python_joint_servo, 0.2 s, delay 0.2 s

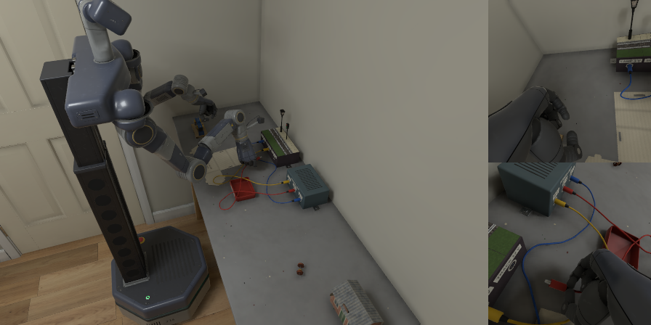R joints -18 35 -20 67 -12 -103 132, 529 -39 31, 27 28 -92, -5 -95 -30, 0, tips 16 37 106, 19 52 108, 6 45 63, -10 43 56, -22 42 51. L joints 78 29 -96 130 7 -98 70, 397 198 138, 7 -26 -96, -81 -57 9, 10, tips 18 -29 106, 18 -65 107, 7 -43 75, -10 -40 66, -21 -39 60. Torso joints 636. Base. Camera 131 -1127 1020, 24 72 -65, 95 -32 -1
right.servo_j([-0.320, 0.616, -0.350, 1.167, -0.208, -1.794, 2.306])
right.gripper.move(0.000)
right.move_thumb(0.016, 0.037, 0.106)
right.move_index(0.019, 0.052, 0.108)
right.move_middle(0.006, 0.045, 0.063)
right.move_ring(-0.010, 0.043, 0.056)
right.move_little(-0.022, 0.042, 0.051)
left.servo_j([1.363, 0.514, -1.680, 2.263, 0.130, -1.704, 1.223])
left.gripper.move(0.010)
left.move_thumb(0.018, -0.029, 0.106)
left.move_index(0.018, -0.065, 0.107)
left.move_middle(0.007, -0.043, 0.075)
left.move_ring(-0.010, -0.040, 0.066)
left.move_little(-0.021, -0.039, 0.060)
torso.move(0.636)
base.move(0.000, 0.000, 0.000)

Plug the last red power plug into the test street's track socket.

right.servo_j([-0.325, 0.622, -0.347, 1.151, -0.208, -1.791, 2.317])
right.move_thumb(0.018, 0.042, 0.104)
right.move_index(0.020, 0.047, 0.105)
right.move_ring(-0.011, 0.043, 0.056)
right.move_little(-0.021, 0.041, 0.052)
left.servo_j([1.363, 0.514, -1.679, 2.263, 0.131, -1.703, 1.222])
left.move_thumb(0.018, -0.028, 0.106)
left.move_index(0.017, -0.064, 0.107)
left.move_little(-0.022, -0.040, 0.059)
